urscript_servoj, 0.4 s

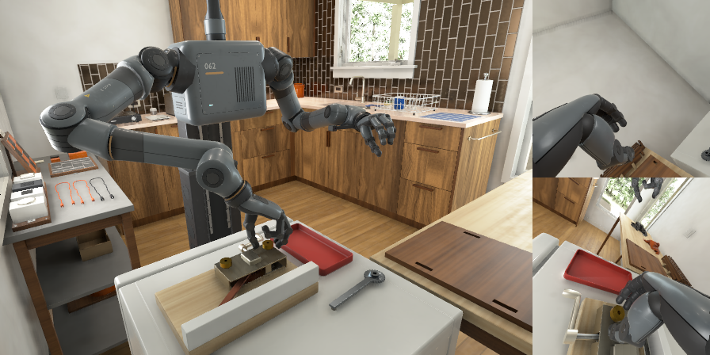R joints 30 64 -55 117 69 -43 -15, 487 -134 83, 1 -1 -100, 40 92 0, 36, tips 17 21 124, 26 73 124, 6 73 124, -13 40 67. L joints -25 34 1 136 50 -19 -15, 509 249 253, 70 -30 -65, -60 25 -76, 36, tips 17 -21 124, 26 -73 125, 6 -73 124, -13 -40 67. Torso joints 781. Camera 1046 -506 482, -78 53 -33, 57 82 -4
servoj([0.5265, 1.1222, -0.9681, 2.0488, 1.1988, -0.7482, -0.2605]) # right
rq_move(160) # right
set_thumb([0.017, 0.021, 0.124]) # right
set_index([0.026, 0.073, 0.124]) # right
set_middle([0.006, 0.073, 0.124]) # right
set_ring([-0.013, 0.040, 0.067]) # right
servoj([-0.4386, 0.6013, 0.0101, 2.3823, 0.8770, -0.3335, -0.2666]) # left
rq_move(160) # left
set_thumb([0.017, -0.021, 0.124]) # left
set_index([0.026, -0.073, 0.125]) # left
set_middle([0.006, -0.073, 0.124]) # left
set_ring([-0.013, -0.040, 0.067]) # left
set_torso([0.781])

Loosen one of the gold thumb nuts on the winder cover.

servoj([0.1810, 0.8581, -0.8056, 2.1378, 0.2513, -1.0472, 0.7783]) # right
servoj([-0.4386, 0.6015, 0.0113, 2.3822, 0.8775, -0.3340, -0.2660]) # left
set_middle([0.006, -0.074, 0.124]) # left
